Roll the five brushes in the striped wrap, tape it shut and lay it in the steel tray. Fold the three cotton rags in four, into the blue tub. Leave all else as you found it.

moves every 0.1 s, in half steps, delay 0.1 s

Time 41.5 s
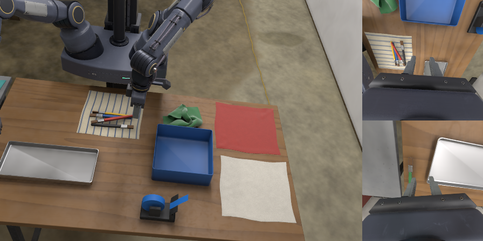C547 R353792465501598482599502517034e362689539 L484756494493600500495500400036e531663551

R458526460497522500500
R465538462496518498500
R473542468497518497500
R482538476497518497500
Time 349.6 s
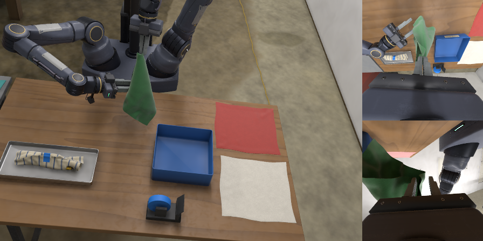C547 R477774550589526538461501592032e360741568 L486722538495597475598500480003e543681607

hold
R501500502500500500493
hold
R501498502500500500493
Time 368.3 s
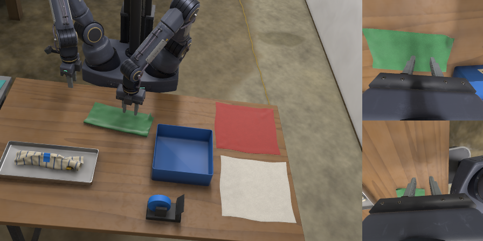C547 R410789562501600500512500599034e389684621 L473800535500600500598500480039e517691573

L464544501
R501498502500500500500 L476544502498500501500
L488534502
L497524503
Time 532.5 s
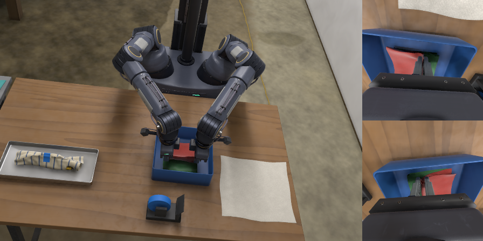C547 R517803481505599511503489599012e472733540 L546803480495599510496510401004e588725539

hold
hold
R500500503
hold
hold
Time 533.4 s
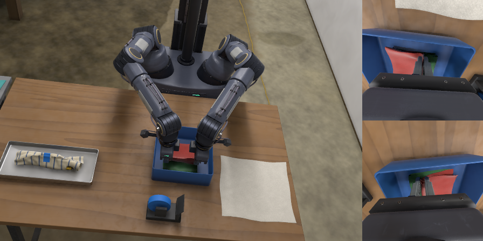C547 R516804480505599510503489599012e473734540 L547804479495599510497510401013e587726539

R500498494 L499500496
R499498493 L499498493
R499496493497500500500 L501496492497500500500
R501492492494500500500 L501492492496500501500
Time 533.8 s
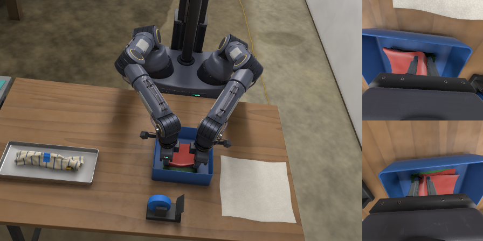C547 R516804478505599510503489599024e474735540 L546804477495599510496510401024e586727538

R501490489494500500500 L501490489494500500500
R500490487496500501500 L501490486494500500500
R497492484496500501500 L500492484494500500500
R499494483493500501500 L500494482493500501500
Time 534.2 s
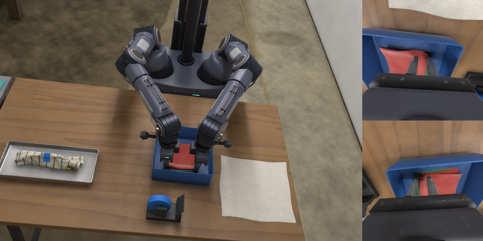C547 R516802475505600507503493600024e476735539 L546802474495600507496507400024e585727538

R501494483492500499500 L499494483493500501500
R501492486492500499500 L500492487493500501500
R499482493 L499484493494500500500
R500474500497500500500 L500474500
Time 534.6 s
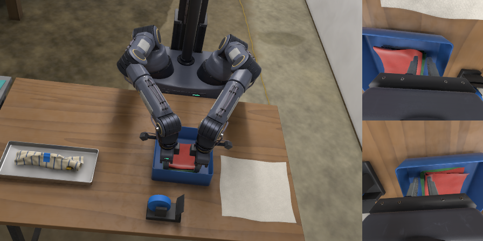C547 R516800471505600501503498600024e476734540 L546800470495600501496501400024e585727538

R501464504497500500500 L501464504497500500500
R501454507 L501454507
R501442523 L500442521e513472515
R500436537e478462521 L500436537
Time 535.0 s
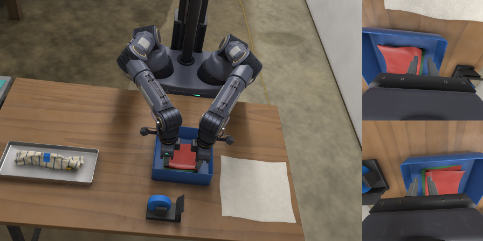C547 R517792472505600500503500600024e475728542 L546792471495600500496500400024e586721541

R499440543498500501500e474462522 L504440544
R501452541 L501452541
R502472527 L501472526
L501490510
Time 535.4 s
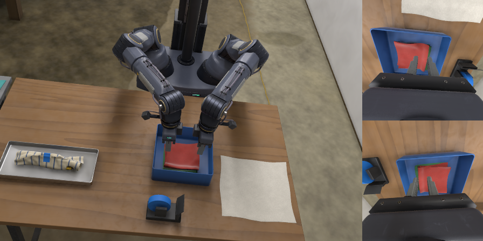C547 R517781481505600499503501600024e470721546 L546781480495600500496500400024e590713546

hold
hold
hold
hold
R500498503
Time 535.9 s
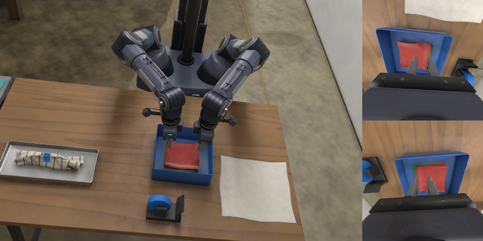C547 R517780481505600500503500600024e470721546 L547780480495600500496500400024e591713546

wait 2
R509498508 L510500505
R517498514500500500497 L522500507500500500497
R531498521 L540498510
R542498527 L556498513499500498500
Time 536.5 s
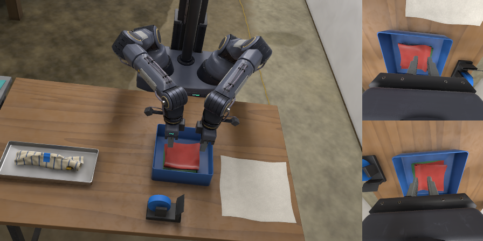C547 R522780484505600500503500600021e471720547 L553781481495600500496500400023e594711548

R554498533 L573498514
R558498534 L580498516
R565500536501500502500 L586498518
R564500535 L585498517500500500497
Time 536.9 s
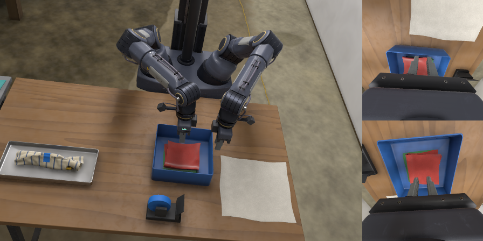C547 R535780491504600500503500600021e477718547 L571781484496600500496499400018e605707553

R560500530500500500497 L585498514
R556498526 L581498512
R555498521498500501500e536510493 L578502512500500497500
R551500517e538512492 L579504509
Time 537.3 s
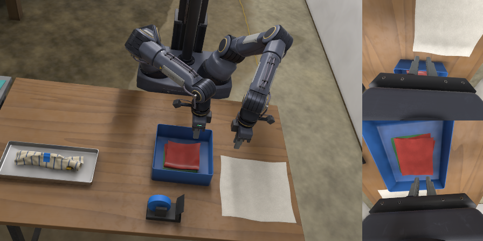C547 R546780496503600500503500600018e484718547 L587781487496600500496499400018e614704559

R550504515501500502500 L580510508500500497500
R551506517 L582516507500500497497
R551510514 L585520507
R550510513498500501497 L583522505
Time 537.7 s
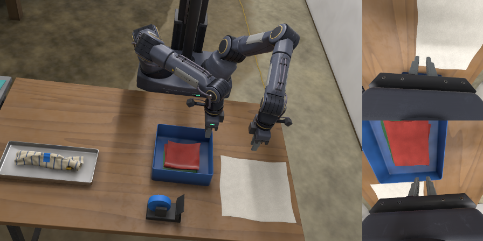C547 R557782498502600500503500600018e493720546 L605784488498600500496500400015e621705562

R550512513 L582526507500500497500
R546514511500500503500 L576528506
R539516506 L569528504
R537518503 L564530504499498498500
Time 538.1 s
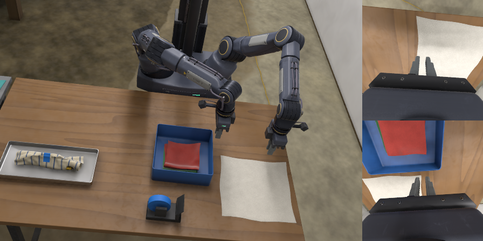C547 R568785500500600500503500600015e504723546 L622791488499600500496500400015e627708563

R531528497 L554532504
R529540491 L549534505500500497500
R527554482 L545536504
R523564478 L542538503e523528493
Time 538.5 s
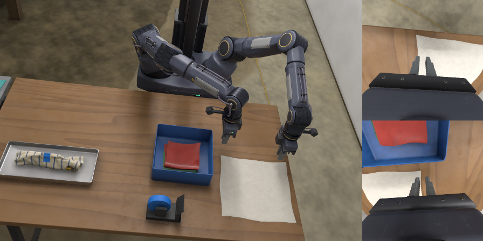C547 R575794498500600500503500600015e512730545 L633799489500600500497500400015e631712563

R517562480 L533536501
R513554484 L521534500
R505544488 L510532502
R502536493 L505528503
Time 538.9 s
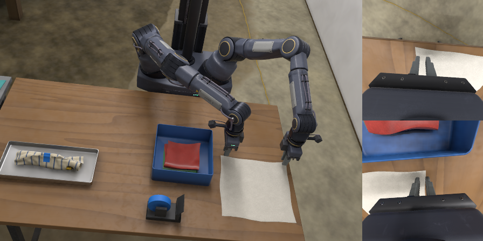C547 R578807494500600500503500600015e518739543 L639807489500600500497500400015e634717561

R500528494 L500526503
R500522497 L500524503
R499516498 L500516503
R499510498 L498510501
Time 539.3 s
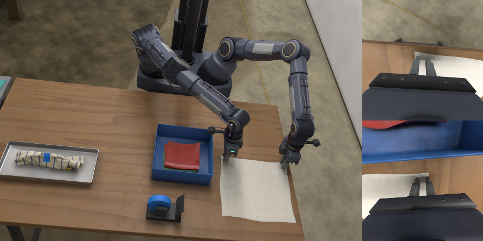C547 R579812493500600500503500600015e519742543 L639812489500600500497500400015e635719560

R497504500 L498504501
R498502501498500501497 L498504501500500500497
hold
R498502501500500500500
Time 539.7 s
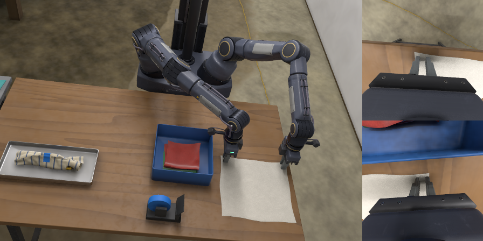C547 R579812492500600500503500600012e519743543 L640812489500600500497500400013e635719560

L498504501500500500496
hold
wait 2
R498502507500500500503 L497504505
R498502510 L498504510500500500503
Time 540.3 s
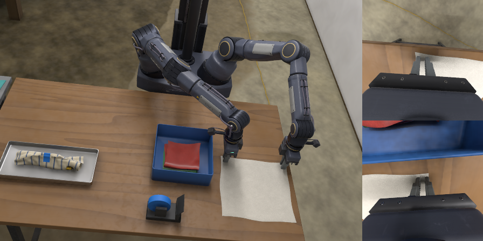C547 R579812493500600500503500600012e519743543 L639812489500600500497500400012e635719560

R499502517e489498496 L499504517
R498502523e486498493 L498504523
R499502530 L499504530500500500497
R499502535500500500497 L500504537
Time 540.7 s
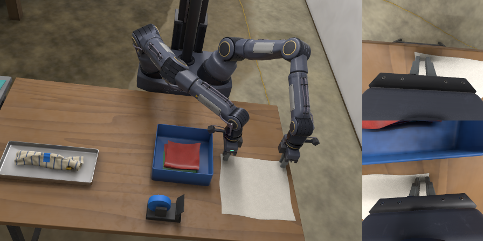C547 R579812496500600500503500600015e516741542 L639812493500600499497499400015e636717563

R498502547 L499504548
R497502555 L497504558501500502496
R496502564 L498504565501500502515
R497502568 L497504568502500499503
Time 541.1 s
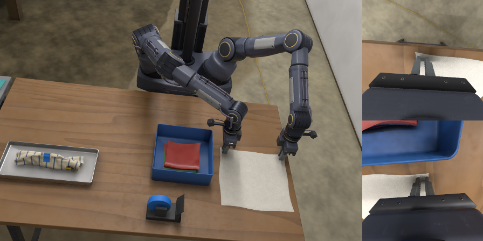C547 R578812507500600499503501600012e511734543 L639812503500600499497499400011e637711570

R497502571 L496504572
R496502569 L497504571
R497502568503500500503 L499504569501500502500
R496502564e490486503 L498504565501500502493
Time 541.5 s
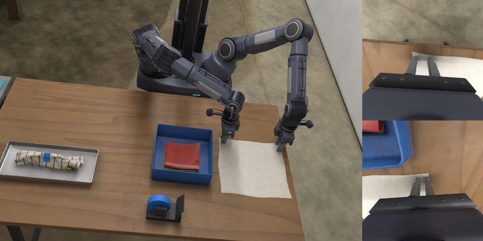C547 R578812522500600500504500600012e508728544 L639812519500600499497499400014e637704579

R498502559 L498504559
R497502558500498500500 L498504559
R498502559 L498504559
R497502561 L498504562
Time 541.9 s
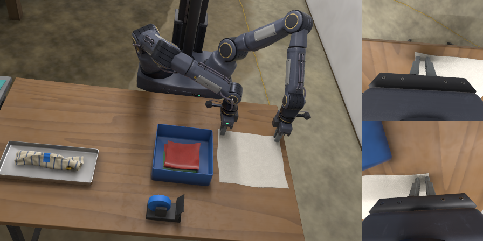C547 R578812533500600499503501600014e507723546 L639812529500600499497499400020e636699586

R497502561 L497504561500500500494
R497502561 L497504561
R497502558 L497504561
R497502555e505492506 L498504559
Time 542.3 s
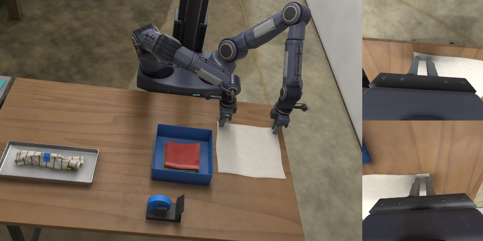C547 R578812546500600499503501600015e507719549 L639812543500600499497499400014e634694593

R499502551 L497504552
R498502547 L498504547
R497502542 L498504541
R497502537 L497504537
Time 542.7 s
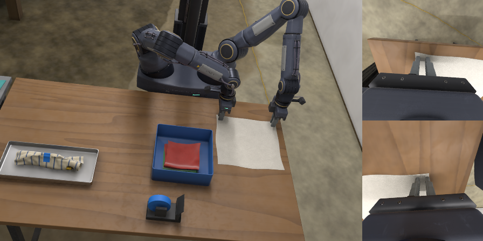C547 R578812554500600500503500600014e508717550 L639812550500600499497499400014e631691598

R498502525 L498504528
R499502517 L498504520
hold
R498502507
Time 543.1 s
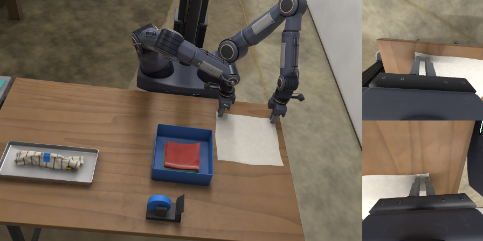C547 R578812557500600500503500600014e509716551 L639812554500600499497499400014e631690600

hold
hold
R497488503500500500504 L497490503501500502504
R497474497500500500517 L497476497501500502518
R496468477 L499468477
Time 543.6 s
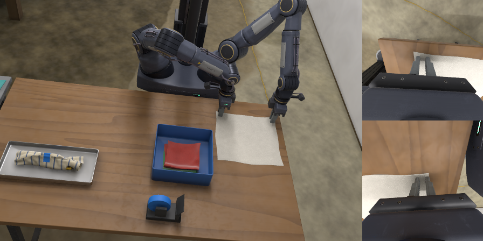C547 R578810557500600500503500600015e508715552 L639810553499600500497500400014e630690601

R492472454500500500530 L499470456500500500531
R490478435e477512485 L501478439
R489486428500500500517 L500486432500500500512
R489496431 L500494435
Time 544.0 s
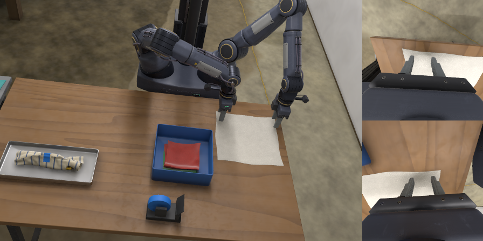C547 R576805544500600500503500600050e504716549 L639806541499600500497500400050e631692597

R490504435500500500504 L499502438499500498504
R491510440 L498510442
R492512444500500500504 L499512446500500500504
R492510457 L499510459
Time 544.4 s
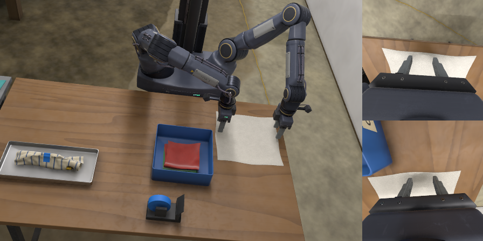C547 R574807530500600501503499600058e503721546 L639807528499600500497500400058e634697587

R495508473 L498508473
R497504487497500500500
L499500498
hold
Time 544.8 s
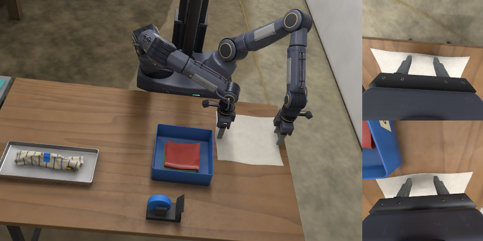C547 R573808526500600500503500600058e503722546 L639809524499600500497500400058e635699584

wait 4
L497496503
hold
hold
hold
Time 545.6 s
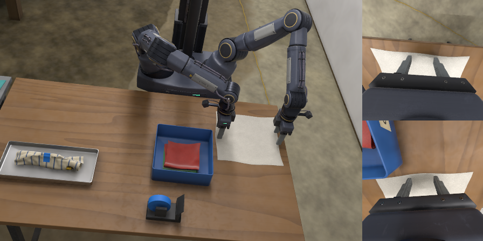C547 R574808526500600500503500600058e503722546 L639808524499600500497500400058e635699584

R497502503 L498504501
R497508503 L498508501
R497514503 L497512503
R497516503 L494516502e510510494
R497514503 L494514502
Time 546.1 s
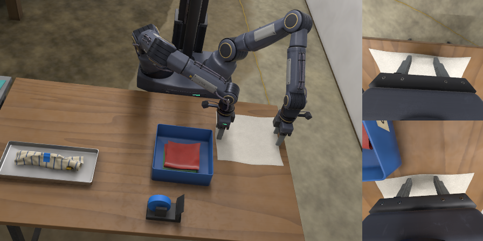C547 R573811526500600500503500600058e503723545 L638811524499600500497500400058e636701583

R497510500e499512493 L498510501
L498504501
hold
R498502501
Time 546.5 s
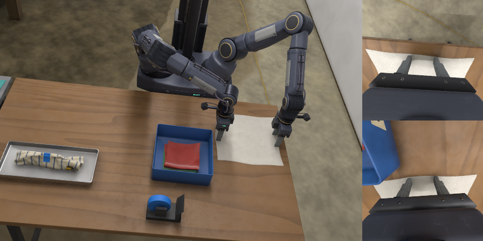C547 R573812526500600500503500600058e503725544 L638812524500600500497500400058e637701583

R498502501500500500495 L498502501500500500495
hold
R498502501500500500495 L500502503500500500495
hold
R497502503500500500497
L498502501499500498497
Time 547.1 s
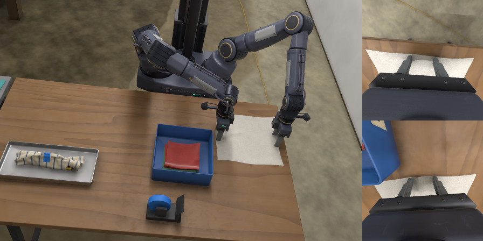C547 R573812526500600500503500600050e503725544 L638812524500600500497500400053e637701583

hold
L498502501500500500500
hold
hold
